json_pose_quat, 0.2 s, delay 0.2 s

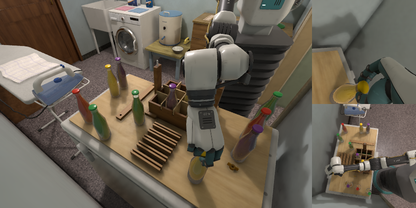R 707 -272 1050, 0 0 -100, 96 27 0, 18, tips 15 28 124, 24 61 125, 7 62 126, -10 42 56, -22 41 51. Base. Camera 922 -351 1425, -70 -15 -70, -18 98 -3
{"arm": {"position": [0.707, -0.272, 1.050], "rotation": [0.002, 0.605, 0.796, -0.002], "gripper": 0.018, "thumb": [0.015, 0.028, 0.124], "index": [0.024, 0.061, 0.125], "middle": [0.007, 0.062, 0.126], "ring": [-0.010, 0.042, 0.056], "little": [-0.022, 0.041, 0.051]}, "base": [0.000, 0.000, 0.000]}

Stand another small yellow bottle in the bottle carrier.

{"arm": {"position": [0.673, -0.287, 1.117], "rotation": [0.001, 0.605, 0.796, 0.003], "gripper": 0.003, "thumb": [0.016, 0.046, 0.119], "index": [0.023, 0.053, 0.122], "middle": [0.006, 0.053, 0.122], "ring": [-0.010, 0.043, 0.056], "little": [-0.021, 0.041, 0.051]}}
